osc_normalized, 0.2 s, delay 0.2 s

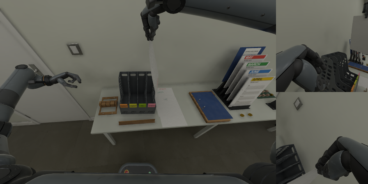R 572 -46 608, 23 -10 -97, 83 53 14, 0, tips 13 40 123, 23 46 124, 6 45 63, -14 43 56. L 569 406 331, -16 -80 -57, -81 44 -39, 22, tips 16 -27 123, 25 -66 124, 6 -66 125, -13 -40 66. Base. Head 1 48. Camera 129 1 743, 67 1 -74, 1 -100 0

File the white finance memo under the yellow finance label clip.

[0.037, 0.170, 0.007, 0.000, 0.000, 0.000, 1.00, 0.000, 0.000, 0.000, 0.000, 0.000, 0.000, 0.000, 0.000, 0.000, 0.000, 0.000, 0.000, 0.000, 0.000, 0.000, 0.000, 0.000, 0.000, 0.54, 0.000, 0.000, 0.000, 0.000, 0.000, 0.000, 0.000, 0.000, 0.000, 0.000, 0.000, 0.000, 0.000, 0.000, 0.000, 0.000, 0.000]
